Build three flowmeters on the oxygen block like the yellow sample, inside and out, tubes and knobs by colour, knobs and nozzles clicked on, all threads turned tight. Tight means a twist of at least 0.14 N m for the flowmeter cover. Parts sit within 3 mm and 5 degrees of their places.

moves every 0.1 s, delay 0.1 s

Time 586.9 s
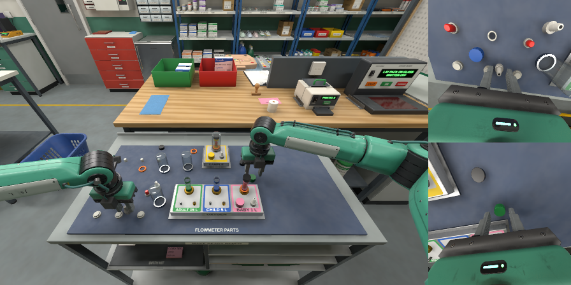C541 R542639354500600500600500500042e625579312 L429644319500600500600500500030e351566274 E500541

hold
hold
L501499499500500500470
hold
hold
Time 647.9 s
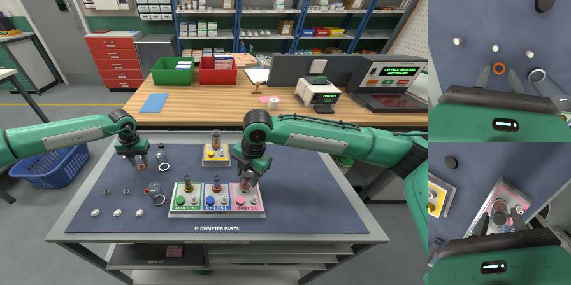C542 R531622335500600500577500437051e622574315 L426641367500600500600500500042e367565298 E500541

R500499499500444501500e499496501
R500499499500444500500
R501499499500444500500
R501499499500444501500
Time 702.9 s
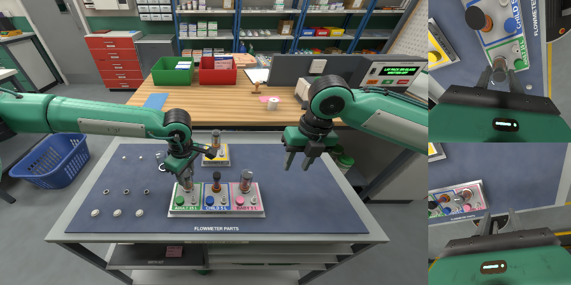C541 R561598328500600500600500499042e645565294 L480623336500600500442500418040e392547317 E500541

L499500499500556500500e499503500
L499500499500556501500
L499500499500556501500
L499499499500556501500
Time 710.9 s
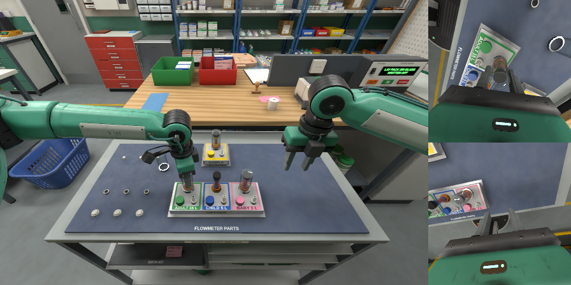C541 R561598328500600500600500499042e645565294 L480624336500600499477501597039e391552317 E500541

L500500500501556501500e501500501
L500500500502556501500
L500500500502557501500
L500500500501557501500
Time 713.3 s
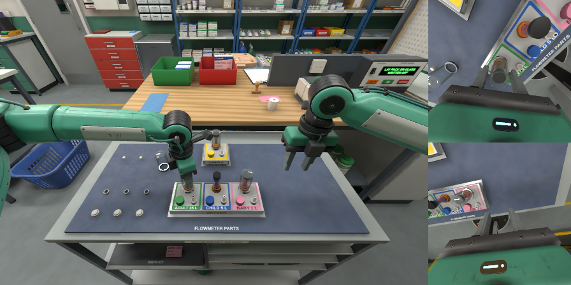C541 R561598328500600500600500499042e645565294 L480624336500600500548500412050e391554318 E500541

L499500499500447499500
L499499499500447499500
L500499499500447500500
L500499499500447500500e501497501
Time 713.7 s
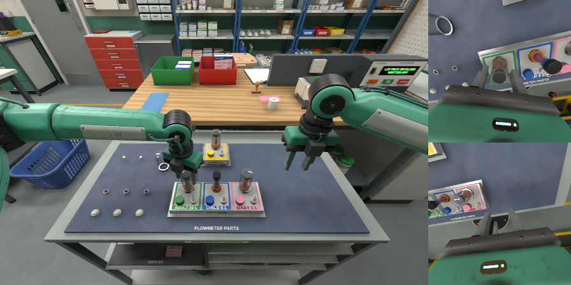C541 R561598328500600500600500499042e645565294 L480624336500600500596500470050e391553317 E500541

L500499499500447499500
L499500498500447499500
L499500498500447499500e501499500
L499499499500447499500
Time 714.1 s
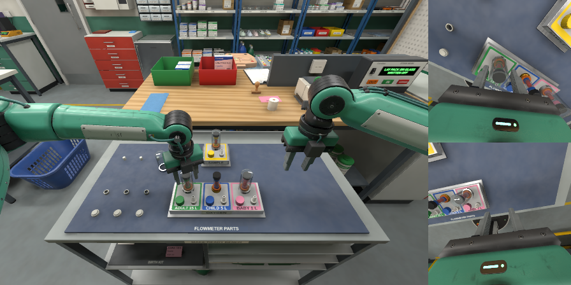C541 R561598328500600500600500499042e645565294 L480624336500600500588500547050e391553318 E500541

L500499499500447500500
L500499499500447500500e502498501
L500499500501448499500
L500499500501448499500
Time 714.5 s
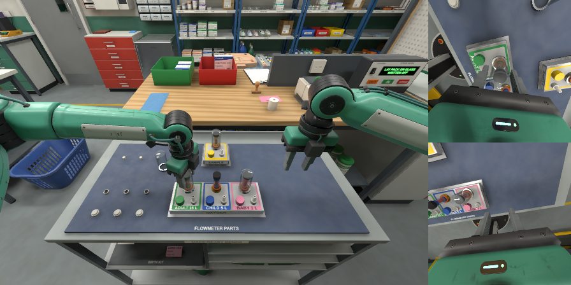C541 R561598328500600500600500499042e645565294 L480624335499600499529501596050e391552318 E500541

L499499499500447499500e501498500
L499499499500447500500
L500499499500447500500
L500500499500447499500
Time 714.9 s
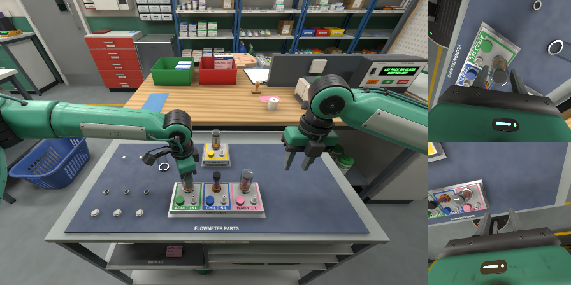C541 R561598328500600500600500499042e645565294 L480624336500600500453500588050e391551317 E500541

L499500499501447499500e501497500
L499499498500447500500
L500499498500447500500
L500499499500447499500e501498500
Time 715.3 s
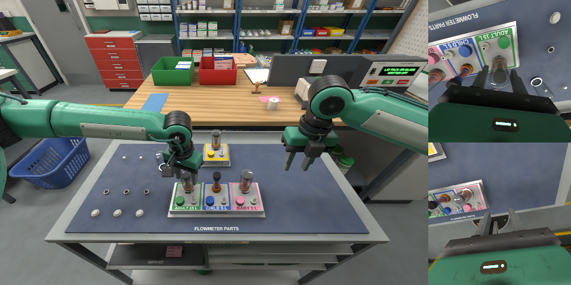C541 R561598328500600500600500499042e645565294 L480624336500600500404500528050e392550317 E500541

L499499500500447499500
L499499499500447500500
L500499499500451500500
L500499499500469500500
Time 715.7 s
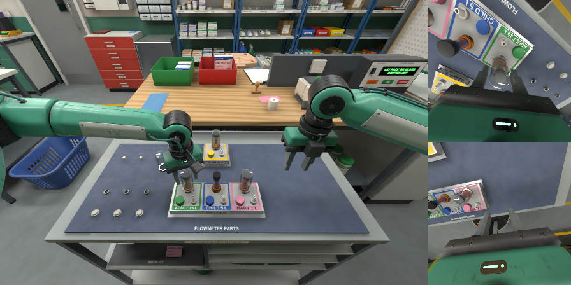C541 R561598328500600500600500499042e645565294 L480624336500600500412500452050e392549317 E500541

Le500497500
hold
hold
hold
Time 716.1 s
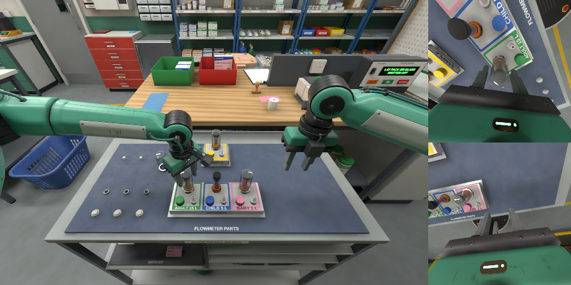C541 R561598328500600500600500499042e645565294 L480624336500600500429500430050e392548317 E500541

hold
L500500499501521500485
L500500499500543500500
L499500499500552501500
L499499499500552501500e501502501
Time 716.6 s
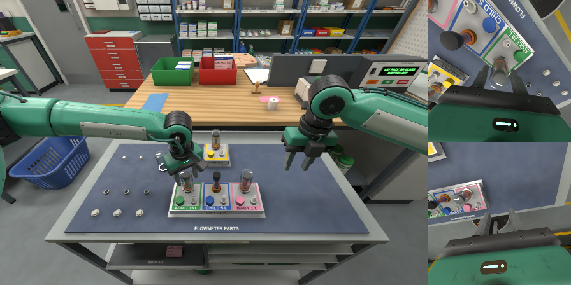C541 R561598328500600500600500499042e645565294 L480624336500600500411500455050e392549318 E500541

L500499499500552500500
L500499499500552500500
L500499499500552500500e500502500
L500499499500552500494
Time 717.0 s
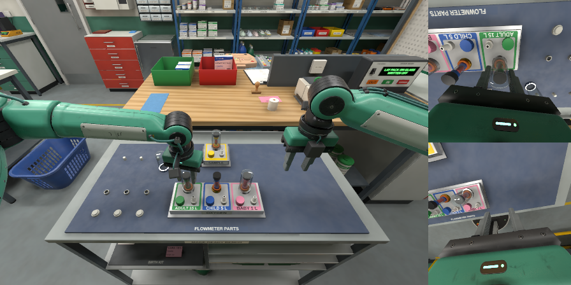C541 R561598328500600500600500499042e645565294 L480625336500600500405500530039e392551318 E500541

L500499499500552501500
L500499499500553501500
L500499499500553501500e501500501
L500499499501552501500
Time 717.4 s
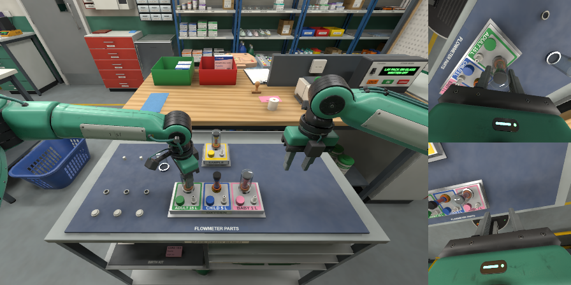C542 R561598328500600500600500499042e645565294 L481624335500600500454500589039e391552317 E500541

L500499499501552501500
L500499499501552501500
L500499499501552501500
L500499499501552501500e502499501
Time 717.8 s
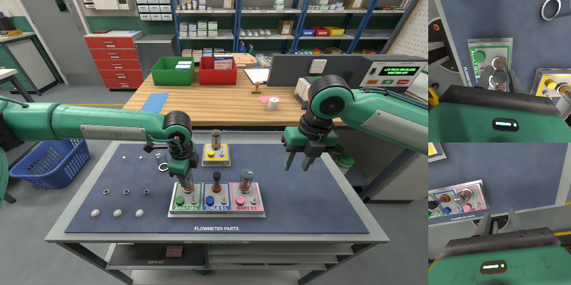C542 R561598328500600500600500499042e645565294 L480625335501600499529501596039e391553317 E500541

L500499499501552501500
L500499499501553501500
L500499499502553501500
L500499499502552501500e501500501
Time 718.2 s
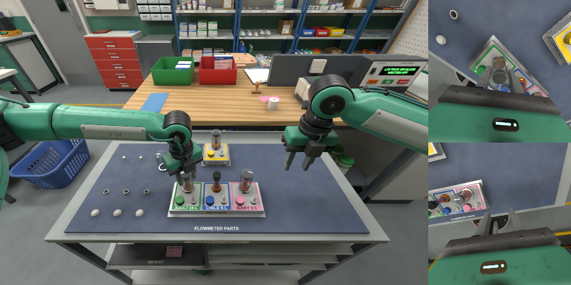C542 R561598328500600500600500499042e645565294 L480624335500600499588500548039e391553317 E500541

L500499499501552501500
L500499499501552501500
L500499499501547501500
L500499499501542501500
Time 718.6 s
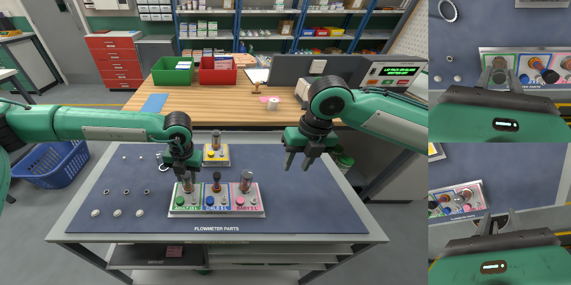C541 R561598328500600500600500499042e645565294 L481625336500600499596500472039e391554318 E500541

L499499499501536501500e500498500
L499499499501531501500
L499499499501525501500
L499499499501519501500
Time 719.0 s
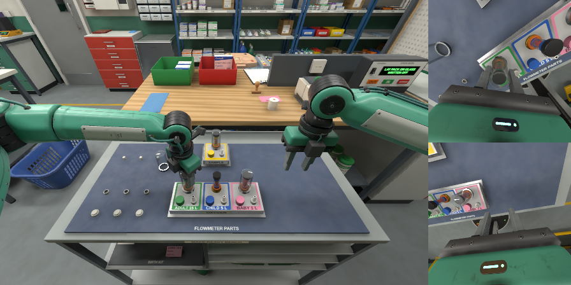C542 R561598328500600500600500499042e645565294 L480625336500600499567499426039e391554317 E500541

L499499499501511501500
hold
hold
L499499499501500501511
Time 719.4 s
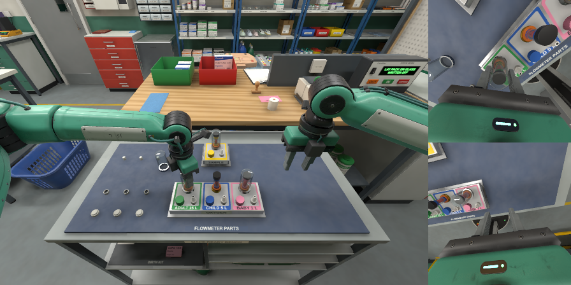C542 R561598328500600500600500499042e645565294 L480625335500600499553499415039e391554317 E500541

hold
hold
L500499500501500500500
L500499500501497500500
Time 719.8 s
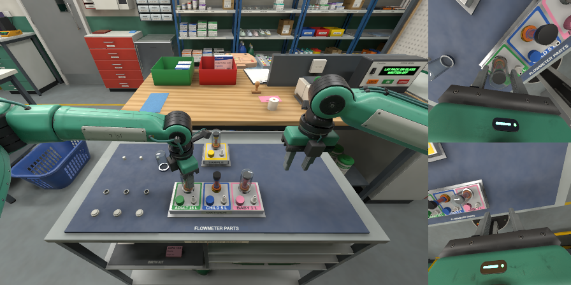C541 R561598328500600500600500499042e645565294 L480625336500600500553500415050e391554318 E500541

L500499499500481500500
L499499499500464499500
L499499499500456499500e501497500
L500499499500458499500
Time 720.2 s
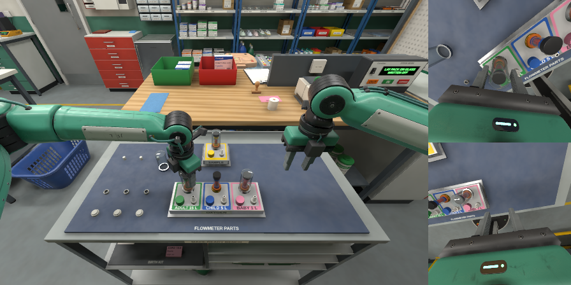C541 R561598328500600500600500499042e645565294 L480624336500600500574500433050e391554318 E500541

L500499499500473500500
hold
hold
hold
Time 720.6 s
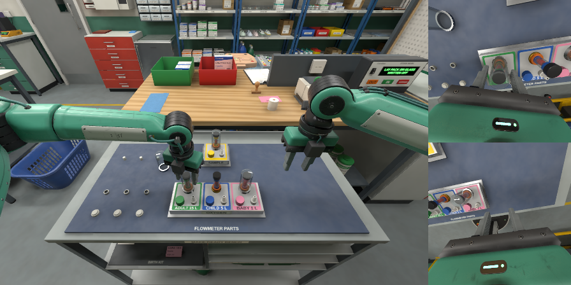C541 R561598328500600500600500499042e645565294 L480625336500600500595500468050e391554318 E500541

L499499499500502500485
L500499499500506500500
L500500499500519500500
L500500499500532500500
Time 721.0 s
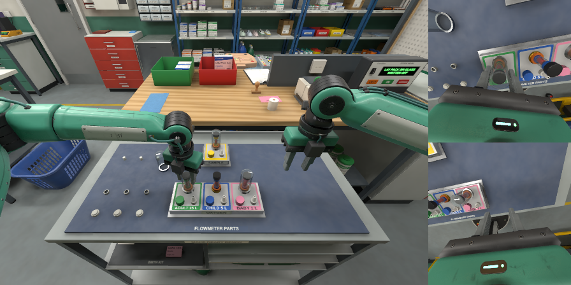C541 R561598328500600500600500499042e645565294 L480625336500600500593500464039e391554318 E500541

L500500499500535500500
L499500499500532500494
L499500499500526501504
L499500499501520501500
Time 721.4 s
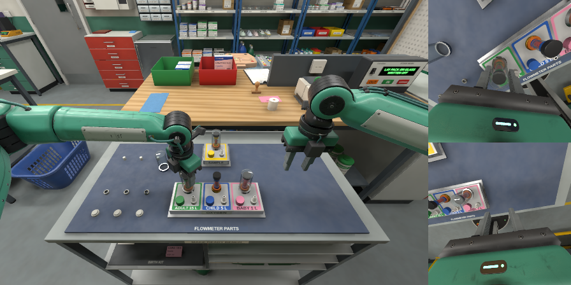C541 R561598328500600500600500499042e645565294 L481625336501600500568499427040e391555317 E500541

L499500498501512501500e502497501
L498500498
hold
hold
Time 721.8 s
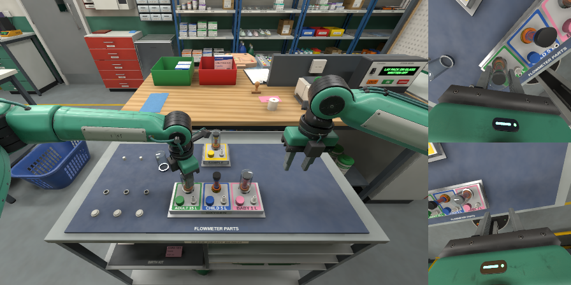C541 R561598328500600500600500499042e645565294 L481625336501600500555499416039e391554318 E500541

L498500498500502501504
hold
hold
L499499499500500500500
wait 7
L499499499500500500519
hold
hold
hold
hold
hold
hold
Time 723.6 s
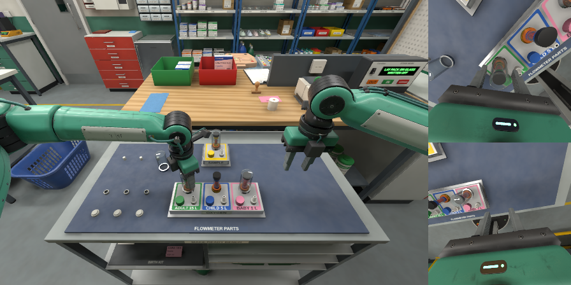C541 R561598328500600500600500499042e645565294 L481625336501600500555499416058e391554318 E500541

L499496499500501501500
L499491498
L499484498
L499478498500497500500
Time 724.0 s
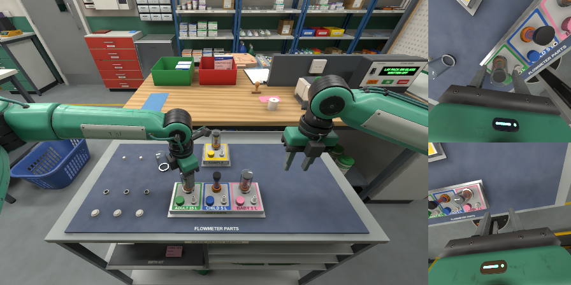C541 R561598328500600500600500499042e645565294 L480622336500600500554500416058e391553317 E500541

L499477499501492500500
L498479500500488500500
L494484504500486500500
L489488510500484500500
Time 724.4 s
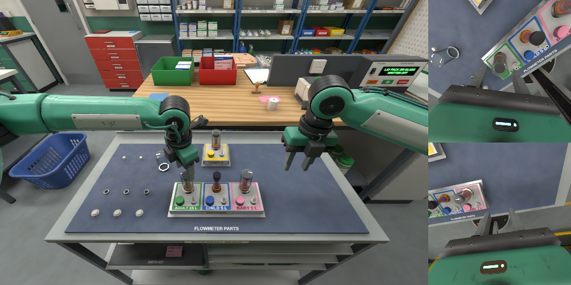C541 R561598328500600500600500499042e645565294 L480613336500600500564500423058e390549317 E500541

L482494516500483500500
L477498521500483500500
L474500524500483500500e486501491
L473500525500482500500e489500492
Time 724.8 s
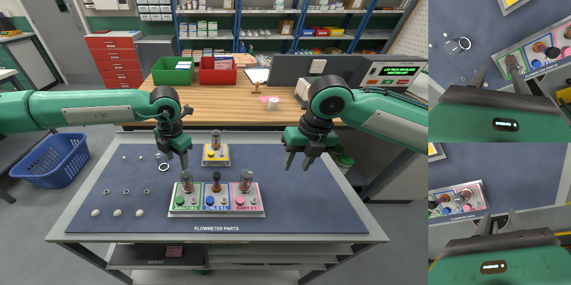C541 R561598328500600500600500499042e645565294 L472611344500600500581500442058e386548314 E500541

L473500526500482500500e488502492
L473500526501482500500e492501494
L473501526501482500500
L474502525500483500500
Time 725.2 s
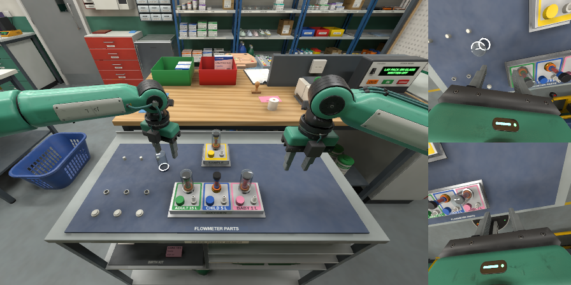C541 R561598328500600500600500499042e645565294 L460612356500600500594500466058e381548310 E500541

L477506522500484500500
L481510518501485500500
L488513512501486500500
L493513506500488500500
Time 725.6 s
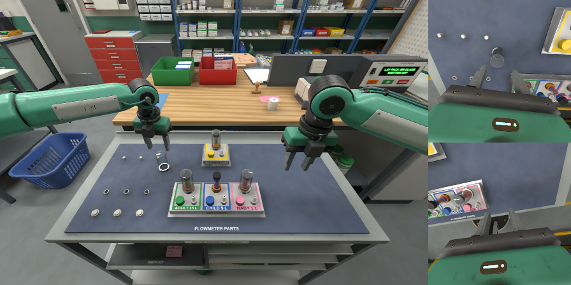C542 R561598328500600500600500499042e645565294 L451615365500600500599500489058e378550308 E500541

L498510502500492500500
L500507500501496500500
hold
L500500498500500500500
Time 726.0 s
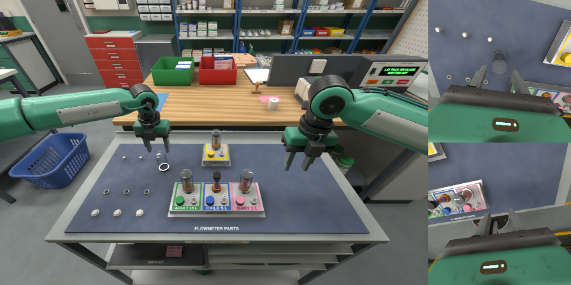C542 R561598328500600500600500499042e645565294 L450620366500600500600500500058e378553308 E500541

hold
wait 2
L499505500
L499513500
L499522499
